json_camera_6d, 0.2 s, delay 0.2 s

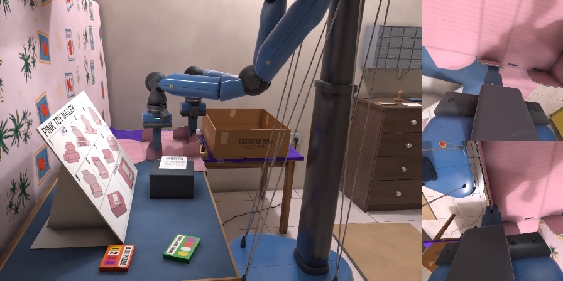R -75 -31 1414, -4 95 31, -96 4 -26, 3. L -190 20 1254, -4 95 30, 96 -5 27, 0. Base. Camera 467, 3 -95 -30
{"right": {"position": [-0.075, -0.031, 1.414], "rotation": [0.262, 0.306, -0.915, -0.964, 0.044, -0.261], "gripper": 0.003}, "left": {"position": [-0.190, 0.020, 1.254], "rotation": [-0.272, -0.300, 0.914, 0.962, -0.046, 0.271], "gripper": 0.000}, "base": [0.000, 0.000, 0.000]}

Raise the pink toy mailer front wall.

{"right": {"position": [-0.076, -0.014, 1.420], "rotation": [0.270, 0.304, -0.914, -0.962, 0.049, -0.268], "gripper": 0.000}, "left": {"position": [-0.202, 0.039, 1.290], "rotation": [-0.271, -0.302, 0.914, 0.962, -0.049, 0.269], "gripper": 0.000}, "base": [0.000, 0.000, -0.001]}
